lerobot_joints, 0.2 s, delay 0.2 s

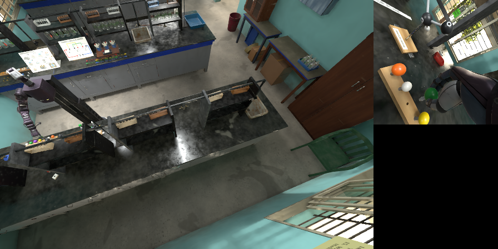R joints -1 42 -20 122 15 -64 12, 429 -221 128, 16 -23 -96, 93 37 7, 22, tips 13 21 104, 21 55 106, 6 57 105, -8 35 48, -18 34 43. Torso joints 873. Base. Camera 1461 1370 1736, -44 11 -89, 23 97 0
{"j1.pos": -1.3, "j2.pos": 42.0, "j3.pos": -19.5, "j4.pos": 122.3, "j5.pos": 15.2, "j6.pos": -64.2, "j7.pos": 12.2, "grip.pos": 27, "thumb_x.pos": 12.8, "thumb_y.pos": 21.3, "thumb_z.pos": 104.3, "index_x.pos": 20.6, "index_y.pos": 55.5, "index_z.pos": 105.6, "middle_x.pos": 5.5, "middle_y.pos": 56.7, "middle_z.pos": 105.0, "ring_x.pos": -8.1, "ring_y.pos": 34.5, "ring_z.pos": 48.0, "little_x.pos": -18.1, "little_y.pos": 34.2, "little_z.pos": 43.3, "t1.pos": 873.3, "forward.pos": 0.0, "left.pos": 0.0, "turn_left.pos": 0.0}

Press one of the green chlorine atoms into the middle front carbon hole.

{"j1.pos": 1.9, "j2.pos": 38.9, "j3.pos": -31.0, "j4.pos": 129.3, "j5.pos": -5.0, "j6.pos": -72.0, "j7.pos": 3.1, "grip.pos": 9, "thumb_x.pos": 14.5, "thumb_y.pos": 36.4, "thumb_z.pos": 100.3, "index_x.pos": 19.1, "index_y.pos": 47.4, "index_z.pos": 103.3, "middle_x.pos": 5.3, "middle_y.pos": 50.2, "middle_z.pos": 102.7, "ring_x.pos": -8.2, "ring_y.pos": 34.5, "ring_z.pos": 48.1, "little_x.pos": -18.0, "little_y.pos": 34.9, "little_z.pos": 42.5, "t1.pos": 873.3, "forward.pos": 0.0, "left.pos": 0.0, "turn_left.pos": 0.0}
